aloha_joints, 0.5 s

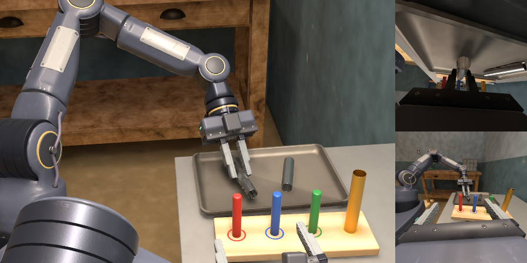R joints 16 36 4 99 59 83 39, 454 -85 145, -8 99 -7, 99 8 10, 110. L joints -115 -43 -119 100 -10 52 94, 471 225 38, 17 -73 -66, 97 23 0, 21. Torso joints 392. Camera 336 -625 671, 5 85 -53, 100 -8 -3
[-2.007, -0.746, -2.077, 1.752, -0.168, 0.899, 1.633, 0.19, 0.273, 0.627, 0.069, 1.727, 1.038, 1.451, 0.687, 1.00, 0.392]

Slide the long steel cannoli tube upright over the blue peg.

[-1.701, -0.407, -1.698, 2.004, -0.076, 0.776, 1.506, 0.00, 0.274, 0.627, 0.068, 1.726, 1.038, 1.451, 0.687, 1.00, 0.392]
